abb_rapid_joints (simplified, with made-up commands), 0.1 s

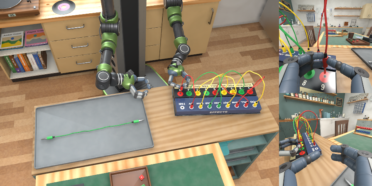R joints 38 -15 103 79 -107 -3, 462 -224 165, 86 49 -16, 50 -86 9, 23, tips 0 -20 129, 12 19 131, -12 20 131. L joints -25 -14 90 95 -36 -11, 506 -42 105, 92 -36 -12, -37 -92 -8, 5, tips 0 11 129, 12 -11 131, -12 -12 131. Torso joints 636. Base. Camera 1114 -713 1269, -49 32 -81, 56 83 0
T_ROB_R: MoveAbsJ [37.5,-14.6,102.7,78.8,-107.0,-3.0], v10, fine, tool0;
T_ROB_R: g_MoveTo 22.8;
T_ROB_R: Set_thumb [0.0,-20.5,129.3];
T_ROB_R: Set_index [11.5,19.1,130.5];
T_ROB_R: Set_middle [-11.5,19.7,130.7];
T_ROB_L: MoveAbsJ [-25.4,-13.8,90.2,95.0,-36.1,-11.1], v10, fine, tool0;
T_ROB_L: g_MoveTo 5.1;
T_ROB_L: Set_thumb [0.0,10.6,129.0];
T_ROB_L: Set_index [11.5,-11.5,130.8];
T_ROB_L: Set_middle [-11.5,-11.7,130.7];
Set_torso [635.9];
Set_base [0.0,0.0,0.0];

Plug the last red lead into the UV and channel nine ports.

T_ROB_R: MoveAbsJ [37.5,-14.6,102.8,78.8,-107.1,-2.8], v10, fine, tool0;
T_ROB_R: g_MoveTo 22.4;
T_ROB_R: Set_thumb [0.0,-20.3,129.2];
T_ROB_R: Set_index [11.5,19.0,130.3];
T_ROB_R: Set_middle [-11.5,19.9,131.2];
T_ROB_L: MoveAbsJ [-25.4,-13.8,90.2,94.8,-36.2,-10.9], v10, fine, tool0;
T_ROB_L: g_MoveTo 0.0;
T_ROB_L: Set_thumb [0.0,-3.3,122.7];
T_ROB_L: Set_index [11.5,8.4,112.9];
T_ROB_L: Set_middle [-11.5,7.1,114.8];
Set_base [0.0,-0.1,0.0];
